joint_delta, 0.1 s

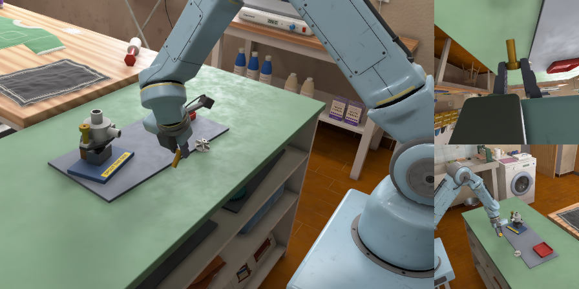R joints -5 42 8 112 -58 48 -53, 528 14 84, -1 -39 -92, 100 -1 -1, 21. Torso joints 481. Base. Camera 72 658 586, 43 -74 -52, -84 -54 9

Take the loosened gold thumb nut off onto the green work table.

R418530447484445563546479 B500500500
